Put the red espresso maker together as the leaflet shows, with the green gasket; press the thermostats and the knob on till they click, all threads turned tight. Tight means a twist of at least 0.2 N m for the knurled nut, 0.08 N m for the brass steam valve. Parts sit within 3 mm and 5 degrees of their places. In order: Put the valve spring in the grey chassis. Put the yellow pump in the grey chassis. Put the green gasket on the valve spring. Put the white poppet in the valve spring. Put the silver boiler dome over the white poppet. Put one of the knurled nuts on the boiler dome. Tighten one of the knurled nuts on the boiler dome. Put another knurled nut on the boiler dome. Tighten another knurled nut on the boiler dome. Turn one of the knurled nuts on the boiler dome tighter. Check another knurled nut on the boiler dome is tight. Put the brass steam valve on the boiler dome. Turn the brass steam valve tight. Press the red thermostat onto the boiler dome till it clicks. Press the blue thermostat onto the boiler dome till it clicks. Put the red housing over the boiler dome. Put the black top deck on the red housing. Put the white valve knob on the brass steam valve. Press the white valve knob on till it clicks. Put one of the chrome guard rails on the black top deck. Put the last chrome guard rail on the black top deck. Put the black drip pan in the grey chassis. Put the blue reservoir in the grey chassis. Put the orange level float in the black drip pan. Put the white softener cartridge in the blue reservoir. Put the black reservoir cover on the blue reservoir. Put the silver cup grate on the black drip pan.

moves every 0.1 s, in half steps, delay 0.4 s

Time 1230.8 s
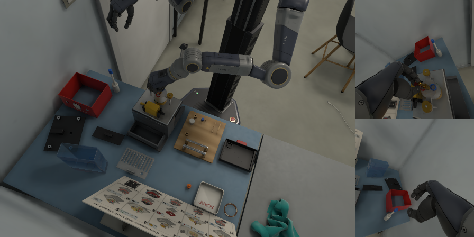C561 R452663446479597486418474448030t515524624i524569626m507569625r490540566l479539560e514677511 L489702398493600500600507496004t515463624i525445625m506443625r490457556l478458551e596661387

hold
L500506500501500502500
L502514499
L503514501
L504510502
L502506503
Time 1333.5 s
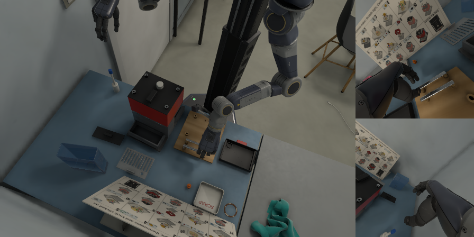C561 R443661433490597476461474412071t515504624i524589625m507589625r490540566l479539559e473678514 L539744346500600500539500592018t515469624i524437625m506437626r490460566l479461560e623691399

L475528512
L492526507
L503516501499500503500
hold
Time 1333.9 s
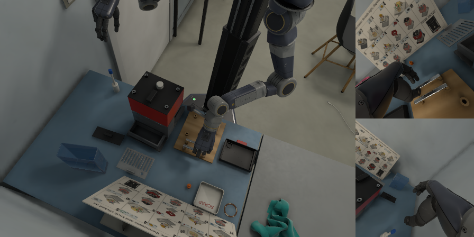C561 R443661433490597476461474412071t515504624i524589625m507589625r490540566l479539559e473678514 L532747349500600500539500592018t515469624i524437625m506437626r490460566l479461560e615694402

hold
hold
hold
Lt500496500i500504500m500506499
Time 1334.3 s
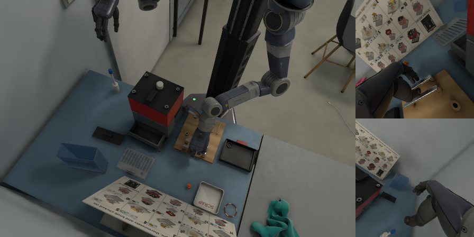C561 R443661433490597476461474412071t515504624i524589625m507589625r490540566l479539559e473678514 L530752350500600500539500592018t515469624i524437625m506437626r490460566l479461560e614695403

hold
Li500504500m500505500
Lt500496500i500504500m500504500
Lt500501500i500504500m500499500
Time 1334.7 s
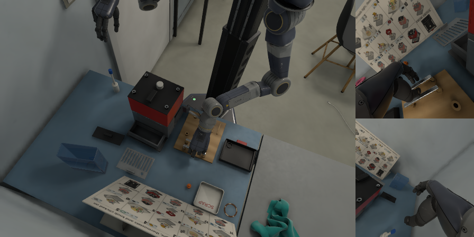C561 R443661433490597476461474412071t515504624i524589625m507589625r490540566l479539559e473678514 L530752350499600500539500592016t515469624i524438625m506438625r490460566l479461560e614695403

Li500505500m500499500
Lt501495499i500501500m500503499l500500499
Lt502486496i499503498m500507498r500499498l500500498
Lt502479493i498506497m499510496r500500497l501500497
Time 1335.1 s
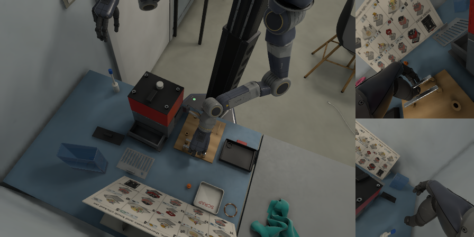C561 R443661433490597476461474412071t515504624i524589625m507589625r490540566l479539559e473678514 L530752350499600500539500592010t515467624i524443626m506442625r490460566l479461560e614695403

Lt502480492i498509496r500500497
Lt502481493m499510495r500500497l501499497
Li498510496r500500497
Lr500500497l500500498
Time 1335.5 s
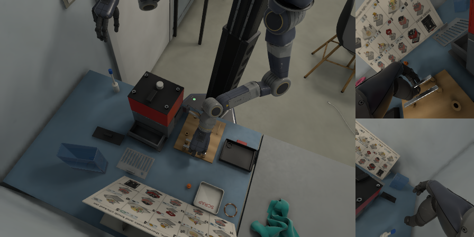C561 R443661433490597476461474412071t515504624i524589625m507589625r490540566l479539559e473678514 L530752350499600500539500592006t515464624i524443625m506443625r490460564l479461558e614695403

Lr500500497l500500498
hold
L501486502t502482493r500499497l500499498
L501460502
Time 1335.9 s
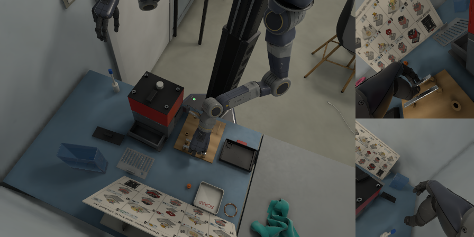C561 R443661433490597476461474412071t515504624i524589625m507589625r490540566l479539559e473678514 L530752350499600500539500592006t515464624i523443625m506443625r490460560l479461555e614695403

L503432501
L503410501r499499498l500499499
L501402502500506500500
L501404502500516500500
L499408503500524500500t501482493r500498499l500499499
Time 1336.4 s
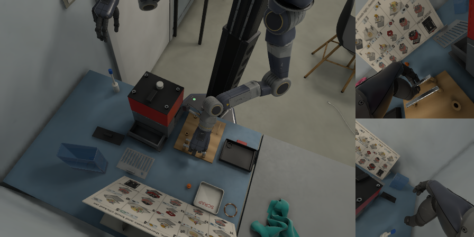C561 R443661433490597476461474412071t515504624i524589625m507589625r490540566l479539559e473678514 L530746350499600500539500592006t515464624i523443625m506443625r490459558l479460553e615694402

L497410506500530500500
L492414509500534500500
L487416514500536500500
L480420521502536499500e492464424
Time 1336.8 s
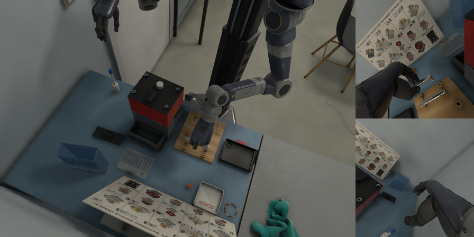C561 R443661433490597476461474412071t515504624i524589625m507589625r490540566l479539559e473678514 L530725350499600500546500589006t515464624i523443625m506443625r490458556l478459552e615693397

L470424528502536499500e483460422
L463432537500536500500e471462429
L456442544500534500500e460464438
L450452549500534500500e453466446
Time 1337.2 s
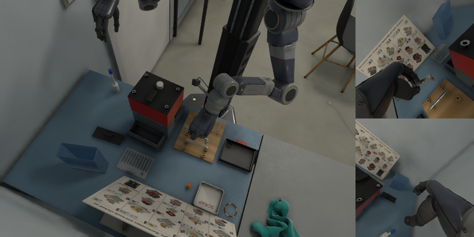C561 R443661433490597476461474412071t515504624i524589625m507589625r490540566l479539559e473678514 L527706352500600500568500573006t515464624i523443625m506443625r490457556l478458551e615687382

L445462552501536502500e449468455
L441468554501536502500e443470461
L442468556501534502500e439468466
L442468556501534502500e438466471
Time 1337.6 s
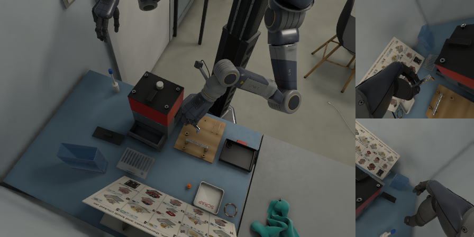C561 R443661433490597476461474412071t515504624i524589625m507589625r490540566l479539559e473678515 L518691361500600500585500552006t515464624i523443625m506443625r490457556l478458551e606678368

L441468554500536500500
L442470556500536500500
L442470556501534502500
L443468553501534502500
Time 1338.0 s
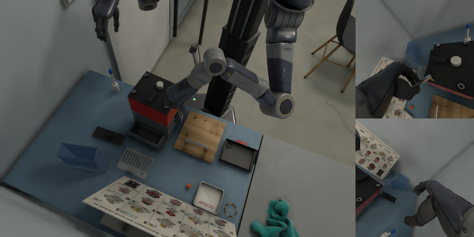C561 R443661433490597476461474412071t515504624i524589625m507589625r490540566l479539559e473678515 L502683374500600500597500524006t515464624i523443625m506443625r490457556l478458551e593671360

L444468555501536502500
L442474556501536502500e433462504
L440480557501534502500
L444496555500534500500
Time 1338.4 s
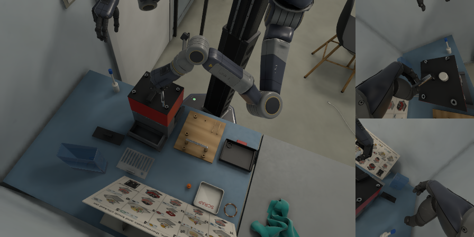C561 R443661433490597476461474412071t515504624i524589625m507589625r490540566l479539559e473678515 L490677385501600500600499500006t515464624i523443625m506443625r490457556l478458551e577663357

L446518551499536503500
L460542539499530503500
L479564524501518502500
L494562510501510502500
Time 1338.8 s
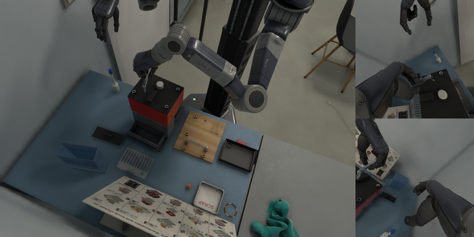C561 R443661433490597476461474412071t515504624i524589625m507589625r490540566l479539559e473678515 L475673399501600500595499469006t515464624i523443625m506443625r490457556l478458551e562656360

L503540501e509516504
L504520500
hold
L503500501
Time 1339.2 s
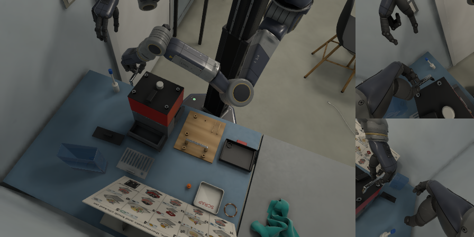C561 R443661433490597476461474412071t515504624i524589625m507589625r490540566l479539559e473678515 L468683405501600500589500454006t515464624i523443625m506443625r490457556l478458551e558660365

hold
hold
Lt500483494i499509497m500511495
hold
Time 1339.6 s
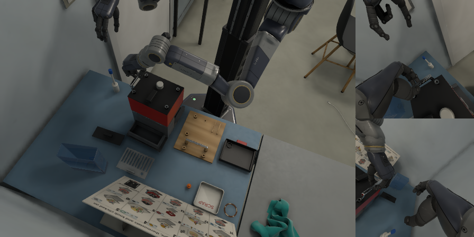C561 R443661433490597476461474412071t515504624i524589625m507589625r490540566l479539559e473678515 L468687405500600500588500453006t515464624i523443625m506443625r490457556l478458551e559661364

hold
hold
hold
L504498500
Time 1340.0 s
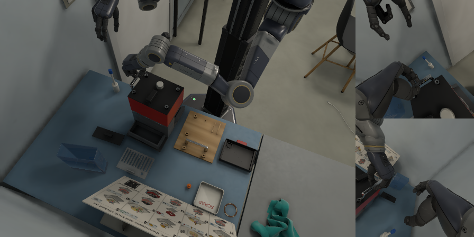C561 R443661433490597476461474412071t515504624i524589625m507589625r490540566l479539559e473678515 L468687405500600500589500454006t514464624i523443625m506443625r490457556l478458551e559661364

hold
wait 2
L507502501500498500500t501482493i498508497
L513508502499496503500
L513510502499496503500
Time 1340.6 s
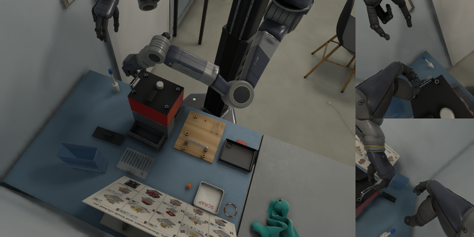C561 R443661433490597476461474412071t515504624i524589625m507589625r490540566l479539559e473678515 L469687405500600500589500454006t514464624i524444625m507443625r490457556l478458551e559661364

L510508501
hold
hold
hold
hold
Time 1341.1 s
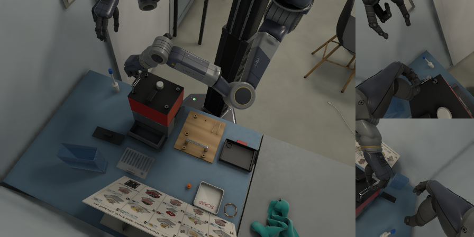C561 R443661433490597476461474412071t515504624i524589625m507589625r490540566l479539559e473678515 L470689405499600500590501456006t514464624i523444625m507443625r490457556l478458551e561663364

hold
L504500500499498503500
L502502499499496503500
L502506499499496503500
L503508501
L503510501
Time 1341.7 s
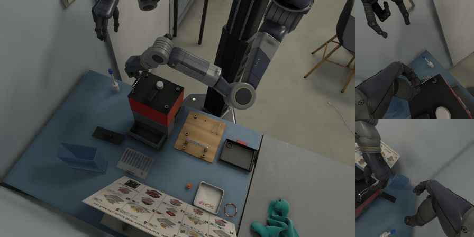C561 R443661433490597476461474412071t515504624i524589625m507589625r490540566l479539559e473678515 L470690405498600500590501456006t514464624i523444625m507443625r490457556l478458551e562664365

L502510499t502482494m499511494
L502508499
L504506500
hold
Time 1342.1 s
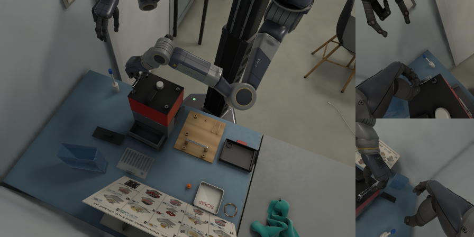C561 R443661433490597476461474412071t515504624i524589625m507589625r490540566l479539559e473678515 L470692405497600499591502458006t514464624i523444625m507443625r490457556l478458551e563665365

hold
L503502501
hold
hold
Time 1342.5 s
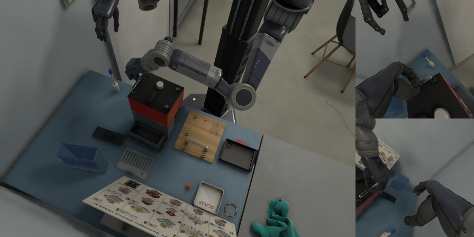C561 R443661433490597476461474412071t515504624i524589625m507589625r490540566l479539559e473678515 L470693405497600500591502458006t514464624i523444625m507443625r490457556l478458551e563666365

hold
Lt501490497i500504499m499506498
Lt499500500i500501500m500501500
Lt500502500i500498500m500499500
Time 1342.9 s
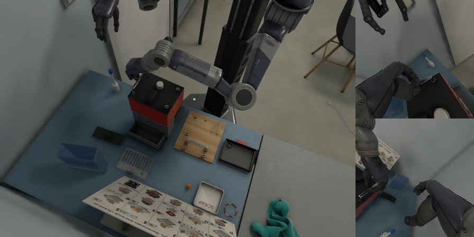C561 R443661433490597476461474412071t515504624i524589625m507589625r490540566l479539559e473678515 L470693405497600500591502458006t514465624i524444625m506443625r490457556l478458551e563666365

Lt500503500i499497500m500497500
Lt500503500i500496500m500496500
Li500497500
Lt501501500m500498500r500502502l500501502
Li500499500m500499500r500501504
L503494501i500499500m500499500r500502507l501502505
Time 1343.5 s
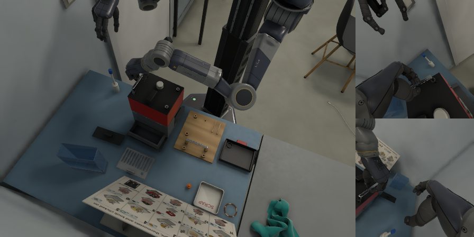C561 R443661433490597476461474412071t515504624i524589625m507589625r490540566l479539559e473678515 L470693405497600499591502458013t514468624i523440625m506440625r490457556l478458551e563666365

L503486501l501501503
L503476501r500500504l501502504
L504470500i500499500r500500502l501502503
L504472500r500500502
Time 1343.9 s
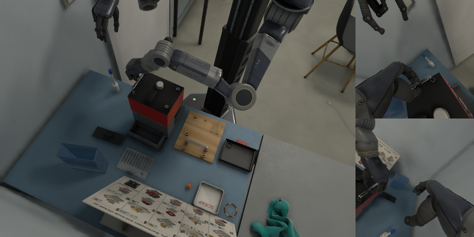C561 R443661433490597476461474412071t515504624i524589625m507589625r490540566l479539559e473678515 L470693405497600499591502458015t515469624i523439625m506438625r490459561l478460555e563666365

L503478501r500500502l500500502
L503486501r500500502
Lr500501501
Lr500501501
